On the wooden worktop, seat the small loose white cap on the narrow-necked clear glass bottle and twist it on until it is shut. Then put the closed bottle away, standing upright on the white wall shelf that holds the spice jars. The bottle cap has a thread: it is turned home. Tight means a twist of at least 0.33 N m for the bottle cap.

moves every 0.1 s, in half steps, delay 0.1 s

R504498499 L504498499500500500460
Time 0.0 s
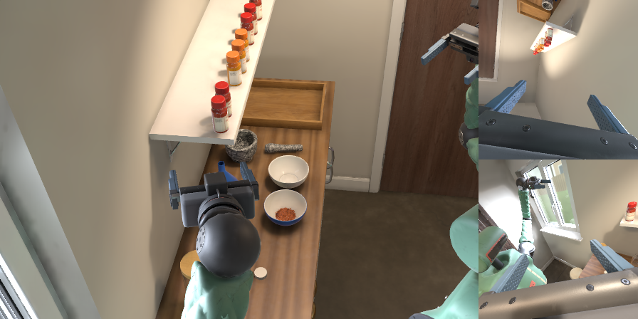C543 R601684515422527444444509582110e664788578 L474666425481526595402492482110e461740286

R494510502500502500500 L500510506499502496500
R479530508500506500500 L495530517496504489500
R461554516500508500500 L488556530491508480500
R448572521502512499500 L481574541489510474500
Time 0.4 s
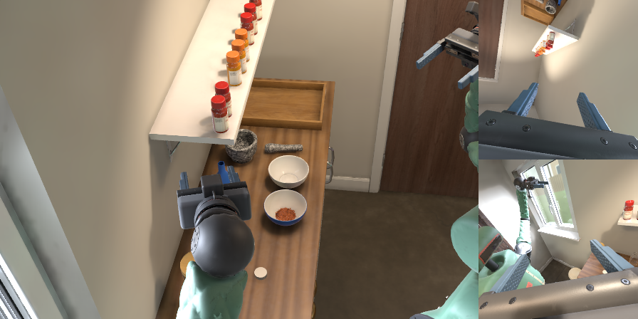C543 R598687516420527446446509584110e664791577 L473670427483528595401496484070e459742288

R444578521502512499500e501574480 L478578544488510472500
R451566518502510499500e498564482 L484566538489508476500e482526519
R458558513503510501500e500556483 L488558530491506480500e513492478
R462560512503512501500e505558479 L490562525489504483500e518488479
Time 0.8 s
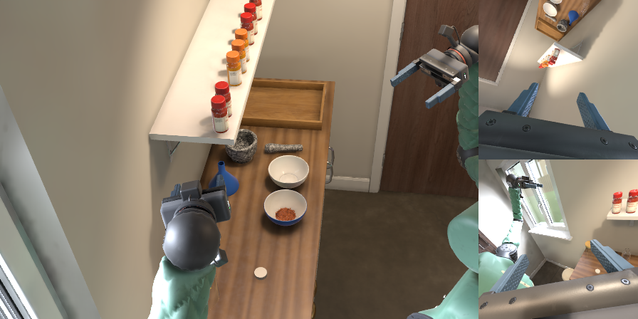C543 R583705522416528453453508588110e665805574 L466687438498539592402516491070e450752297

R456570514502514499500e506566475 L486572533487502481500e499502504
R442580523500514500500e502570471 L475582543487500481500e482510521
R432588529500514500500e501574468 L465590551485496482500e472520534
R432586529502514499500e501568468 L463588552484494485500
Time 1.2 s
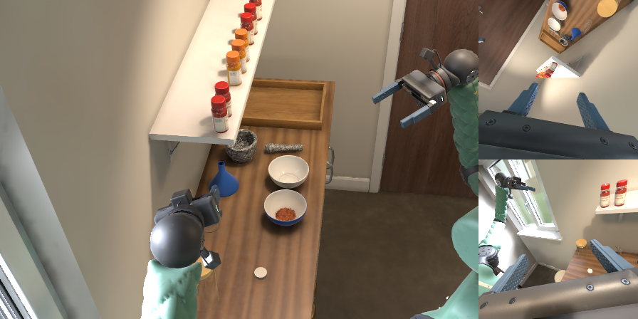C543 R573721525412528462462507592110e667818569 L463704446505547588405529490070e453749294

R436584523502514499500e503562467 L469586550484494487500
R441584519502514499500e502562465 L478584546485492488500
R443582519502516499500e500560466 L486584543485490488500
R444582521502516499500e495558463 L487584545485488488500
